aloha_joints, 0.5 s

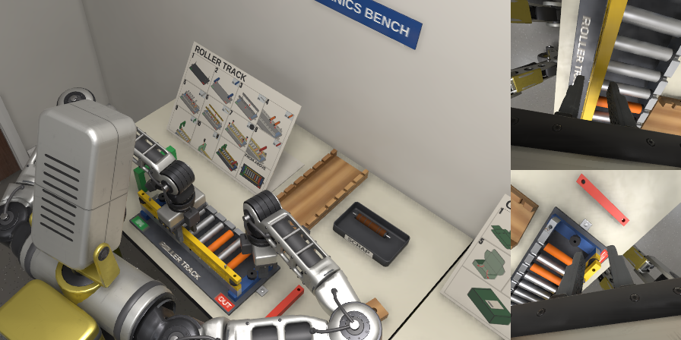R joints 111 59 -96 130 -74 93 -63, 325 -201 167, 0 0 -100, -73 -69 0, 32. L joints 106 21 -102 117 -79 78 -7, 328 28 106, 0 0 -100, 98 -17 0, 32. Torso joints 363. Base. Camera -204 -545 1208, 55 37 -75, 57 -82 0
[1.849, 0.367, -1.780, 2.041, -1.383, 1.363, -0.119, 0.29, 1.942, 1.023, -1.673, 2.260, -1.287, 1.614, -1.095, 0.29, 0.363, 0.000, 0.000, 0.000]

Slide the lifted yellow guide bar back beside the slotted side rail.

[1.848, 0.367, -1.780, 2.041, -1.383, 1.362, -0.119, 0.06, 1.942, 1.023, -1.673, 2.260, -1.287, 1.614, -1.095, 0.29, 0.363, 0.000, 0.000, 0.000]
